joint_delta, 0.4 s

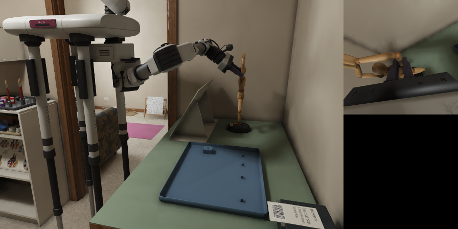R joints 43 108 -74 121 61 -75 -77, 775 180 324, 80 17 -58, -8 -92 -38, 13. Torso joints 668. Base. Camera 781 -1124 477, -26 92 -28, 96 27 -1

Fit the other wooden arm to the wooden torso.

R498492488508485501510487 B500500500
